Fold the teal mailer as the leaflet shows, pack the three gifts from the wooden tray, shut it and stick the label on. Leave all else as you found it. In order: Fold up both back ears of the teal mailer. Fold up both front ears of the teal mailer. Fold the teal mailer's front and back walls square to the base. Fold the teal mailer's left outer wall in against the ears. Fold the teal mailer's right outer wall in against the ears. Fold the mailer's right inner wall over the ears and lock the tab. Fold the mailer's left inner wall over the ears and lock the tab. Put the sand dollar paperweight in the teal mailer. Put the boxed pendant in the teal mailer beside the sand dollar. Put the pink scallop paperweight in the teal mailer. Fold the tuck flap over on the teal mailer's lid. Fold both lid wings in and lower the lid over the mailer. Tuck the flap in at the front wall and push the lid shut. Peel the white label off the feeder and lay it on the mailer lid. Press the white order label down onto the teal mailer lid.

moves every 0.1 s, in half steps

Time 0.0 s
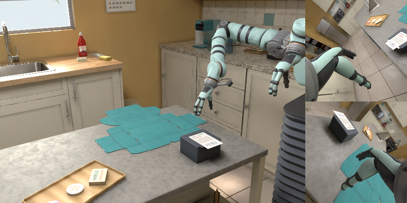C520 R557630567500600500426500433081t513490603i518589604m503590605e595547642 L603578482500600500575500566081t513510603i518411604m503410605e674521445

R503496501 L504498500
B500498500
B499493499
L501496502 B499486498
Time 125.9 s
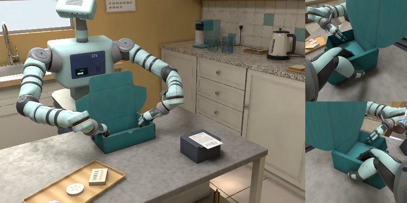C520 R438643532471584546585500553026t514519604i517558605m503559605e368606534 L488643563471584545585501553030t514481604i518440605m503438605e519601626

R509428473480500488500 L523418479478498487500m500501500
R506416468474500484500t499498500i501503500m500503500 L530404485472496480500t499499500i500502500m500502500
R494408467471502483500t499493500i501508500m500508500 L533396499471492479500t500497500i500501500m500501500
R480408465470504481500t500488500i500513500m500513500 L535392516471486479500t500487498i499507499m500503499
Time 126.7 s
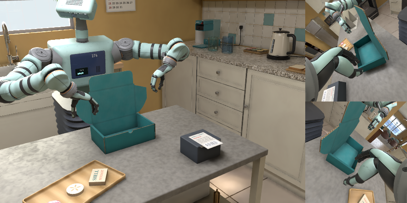C520 R428607515493599511588501547068t513499604i518579605m503580605e352588527 L504600570492599509567499574020t513476604i517444605m503442605e534577649

R439426464487508491500 L535402556490468489500i500497501
R443430466485508492500 L533408555491470491500
R450440472488506495500 L528420546491474491500
R460452478491506496500 L523436537494478492500
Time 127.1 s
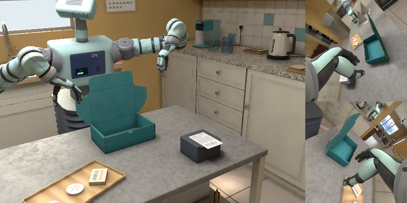C520 R417593508500600501591500542069t513498604i518580605m503580605e341580528 L511581580499600500550501587026t513480604i517442605m503442605e535564666

R478472487 L513464521498488496500
L504488507
hold
hold
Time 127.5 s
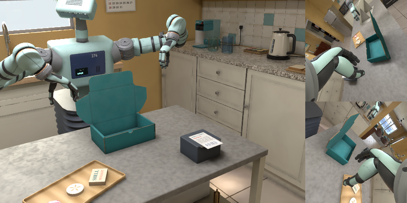C520 R415591506500600500591500541069t513498604i518580605m503580605e339578528 L512579582500600500547500588026t513480604i517442605m503442605e534561669

hold
hold
R497496504 L496496504
R497496504 L496494506
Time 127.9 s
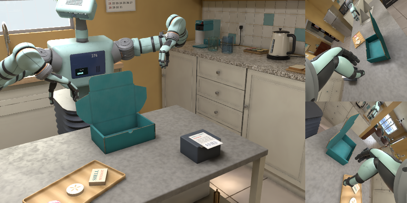C520 R415591506500600500591500541069t513498604i518580605m503580605e339578528 L512578582500600500547500588026t513480604i518442605m503442605e534561669

hold
hold
hold
R498502501 L498502501
R498514501e500514496 L498514501e504516494
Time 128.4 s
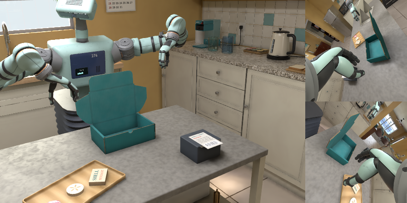C520 R415592506500600500591500541069t513498604i518580605m503580605e338578528 L512579582500600500547500588026t513480604i518442605m503442605e534561669

R500530500e498526492 L500530500e505534493
R499546498e495536491 L501544497501500502500e507548492
R501548497e494536492 L501548497e507546496
R498542501e495536491 L499544503e507542496
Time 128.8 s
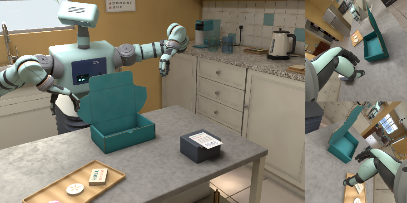C520 R415603506500600500591500541069t513498604i518580605m503580605e337585527 L512590581499600500547500588026t513480604i518442605m503442605e536569669

R497534504500500500500e497534490 L498536505e506540495
R497532504e499534489 L497530504e508538494
R499532503e501536488 L498530501e507538492
R499532503e501536488 L499532503e507540492
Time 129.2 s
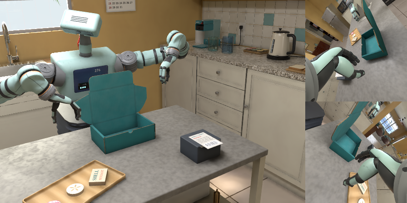C520 R415611506500600500591500541069t513498604i518580605m503580605e335592525 L512598582499600500547500588026t513480604i518442605m503442605e537578669

R499530503e499534489 L497532504e506540495
R497526504e497532490 L497528504e506538495
R496516504e499528489 L496518506e505534493
R496500506499500498500e500516491 L496502506499500498500e504524494
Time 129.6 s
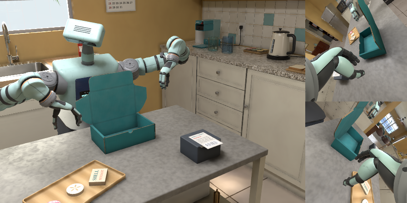C520 R415617506500600500591500541069t513498604i518580605m503580605e334599523 L512604582499600500547500588026t513480604i518442605m503442605e538585669

Re503504496 L498494505
hold
hold
hold
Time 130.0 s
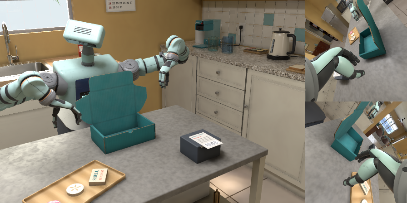C520 R415616507501600500591500541069t513498604i518580605m503580605e333599523 L512603583500600500547500588026t513480604i518442605m503442605e538585669

R509502473500518500500
R518502446500536500500
R524502427500550500500
R527502417498560501500
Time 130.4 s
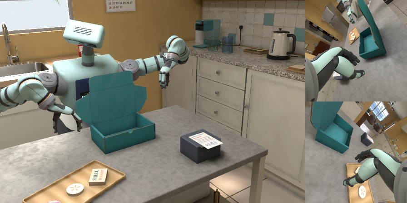C520 R419617494500600501599500513069t513498604i518580605m503580605e336599522 L512603582500600500547500588026t513480604i518442605m503442605e538585669

R528504410498566501500
R533510405498570501500
R533516402497572499500
R533520405496572500500
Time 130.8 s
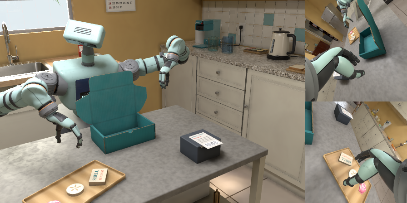C520 R426620473499600502592501461069t513498604i518580605m503580605e346599519 L512603582500600500547500588026t513480604i518442605m503442605e538585669

R528524410496570500500
R527526417496564500500
R525524429496556500500
R518518444496544500500
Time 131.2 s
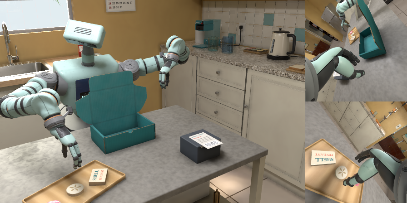C520 R432625455499600502566502425069t513498604i518580605m503580605e359599516 L512603582500600500547500588026t513480604i518442605m503442605e538585669

R511508468496526500500
hold
R498498501497502499500
hold
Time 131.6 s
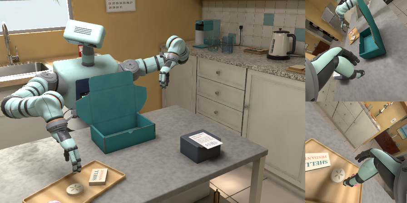C520 R433626452499600500560501420069t513498604i518580605m503580605e362599516 L512603583500600500547500588026t513480604i518442605m503442605e538585669

R498502501
R496526502 L498498501
R496552504
R496566504499502498500
